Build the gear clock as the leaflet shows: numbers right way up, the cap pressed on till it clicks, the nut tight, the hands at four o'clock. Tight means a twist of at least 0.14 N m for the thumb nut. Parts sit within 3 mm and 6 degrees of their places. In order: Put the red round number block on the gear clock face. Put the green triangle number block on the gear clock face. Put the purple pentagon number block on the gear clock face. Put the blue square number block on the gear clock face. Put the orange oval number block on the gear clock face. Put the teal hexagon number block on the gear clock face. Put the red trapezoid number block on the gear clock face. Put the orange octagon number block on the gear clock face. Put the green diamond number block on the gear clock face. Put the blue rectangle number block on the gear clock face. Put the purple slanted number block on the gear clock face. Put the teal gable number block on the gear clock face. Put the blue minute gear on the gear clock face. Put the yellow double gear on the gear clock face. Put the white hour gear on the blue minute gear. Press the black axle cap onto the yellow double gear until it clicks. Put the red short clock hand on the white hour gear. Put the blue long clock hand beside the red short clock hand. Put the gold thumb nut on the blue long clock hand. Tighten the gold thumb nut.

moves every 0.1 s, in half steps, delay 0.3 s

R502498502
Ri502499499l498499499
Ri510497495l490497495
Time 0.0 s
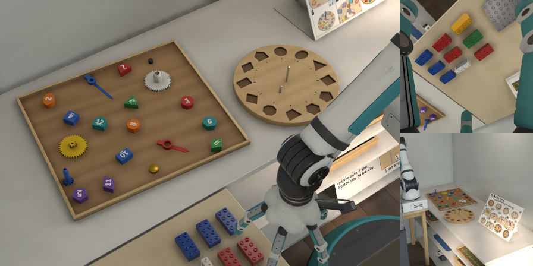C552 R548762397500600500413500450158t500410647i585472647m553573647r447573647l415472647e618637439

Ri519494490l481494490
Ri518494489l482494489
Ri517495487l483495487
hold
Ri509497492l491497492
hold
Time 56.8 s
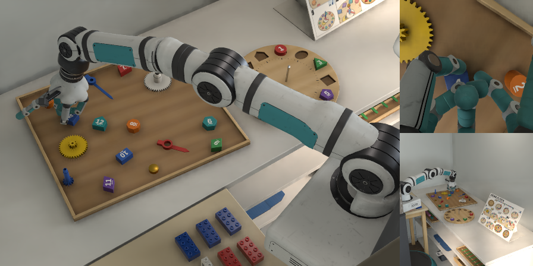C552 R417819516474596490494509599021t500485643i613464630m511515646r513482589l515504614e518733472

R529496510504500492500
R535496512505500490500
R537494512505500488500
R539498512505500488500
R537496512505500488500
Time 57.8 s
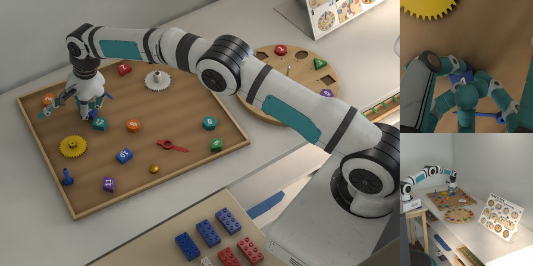C552 R433819522491600497495502600021t500485643i613464630m511515646r513482589l515504614e521723473

R500480498500496500500
R502464498500488498500
R502458498502466496500
R502462500506444494500
R506466500506434494500
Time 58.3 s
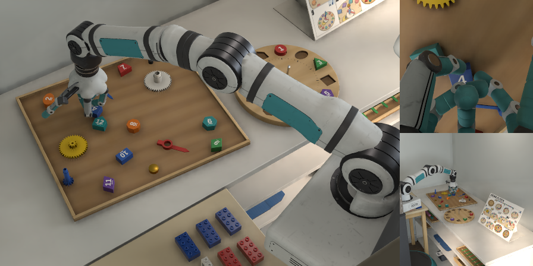C552 R433815522492600498491502600021t500485643i613464630m511515646r513482589l515504614e521721473

R510468501504434492500
R514474501502446494500
R516482501502460496500
R514490503502478498500
R506496500500494498500
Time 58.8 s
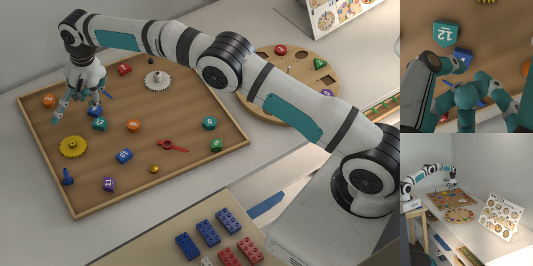C552 R435807522499600500440500580021t500485643i613464630m511515646r513482589l515504614e521720472

hold
hold
R504500500500484500500t500496502m501502500r493510532l487496516
R504502500500464500500t500492502m503505500r476533555l433478539
R502504500500446500500t500490502m505507501r476534549l377459511
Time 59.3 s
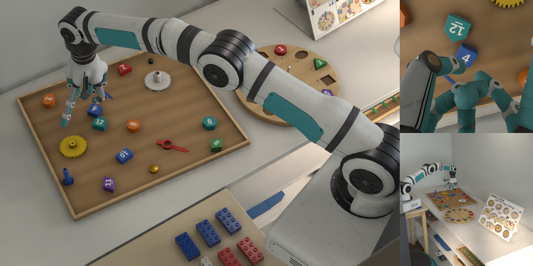C552 R436806523500600500432500574021t500485643i613464630m511515646r513482589l515504614e521719472

R502506500500434502500t500490501m505508501r479529527
R502506500500432502500m504505500r486520510l435479477
R504504500500438500500
R504504498500450500500t500498501l492498494
R502502498500462500500
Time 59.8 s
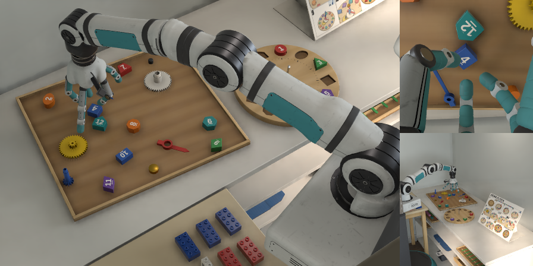C552 R436808523500600500405500531035t500473646i613464630m516523647r488517644l395466635e521719472

R502500500500480500500t500499500
hold
R504498500
hold
R504498500500500500500t500501500m499499500r500499500
